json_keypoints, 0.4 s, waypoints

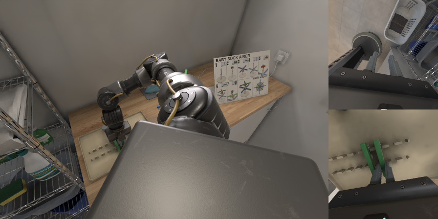R 395 -424 947, 1 0 -100, -67 -74 -1, 11. L 372 189 1024, 0 0 -100, 87 -50 0, 32. Head -74 46. Camera 72 -78 1625, 19 -67 -72, -96 -28 0
{"right": {"points": [394.1, -424.0, 1067.3, 405.2, -411.9, 947.4, 384.3, -435.2, 947.2]}, "left": {"points": [372.1, 188.7, 1144.5, 394.2, 176.0, 1024.4, 349.4, 201.7, 1024.5]}, "head": [-1.291, 0.801]}

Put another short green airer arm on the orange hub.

{"right": {"points": [394.5, -425.3, 1082.0, 400.9, -417.6, 962.1, 387.6, -432.5, 962.0]}, "left": {"points": [372.2, 188.4, 1144.5, 394.3, 175.6, 1024.4, 349.5, 201.4, 1024.5]}, "head": [-1.290, 0.801]}
